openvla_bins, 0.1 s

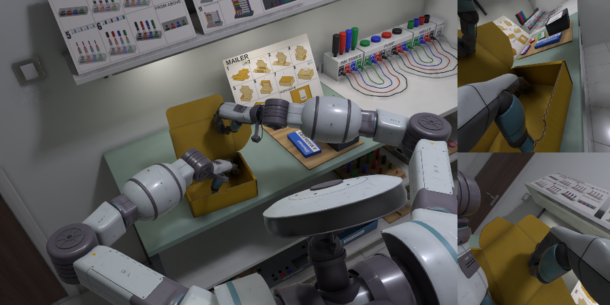R -24 -83 1467, -32 44 84, -79 -62 2, 0, tips 20 50 152, 31 64 154, 6 63 154. L -14 137 1505, 11 75 65, -40 63 -66, 119, tips 19 28 143, 30 -148 142, 7 -145 142. Base. Camera 1879, -11 -76 -64

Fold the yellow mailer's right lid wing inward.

127 127 130 128 128 128 0 128 128 128 128 128 128 128 128 128 128 128 128 128 128 128 255 128 128 128 128 128 128 128 128 128 128 128 128
